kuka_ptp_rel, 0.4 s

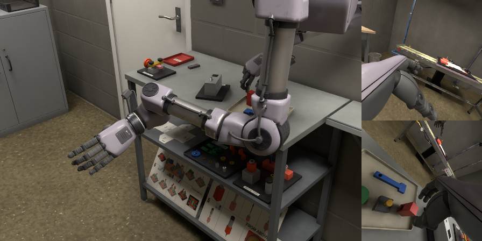R joints -45 44 122 49 -32 -57, 264 -355 89, 29 -16 -94, 48 87 0, 45, tips 15 17 124, 23 76 126, 5 77 125, -11 41 66, -27 38 60. L joints -6 9 107 126 66 -47, 492 392 177, 81 27 -51, 24 -96 -12, 96, tips 15 12 123, 26 -105 124, 5 -106 125, -16 -106 122, -40 -102 103. Torso joints 647. Base. Camera -154 1020 734, 42 -76 -49, -89 -46 -4

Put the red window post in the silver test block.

R: PTP_REL {A1 1.09, A2 -1.58, A3 -1.25, A4 1.14, A5 -0.99, A6 -2.55}
R: GRIP(42.7)
R: SET_thumb({thumb_x -0.1, thumb_y 2.3, thumb_z 0.0})
R: SET_index({index_x -0.1, index_y -2.2, index_z 0.0})
L: PTP_REL {A1 0.03, A2 0.10, A3 0.01, A4 0.08, A5 0.04, A6 -0.01}
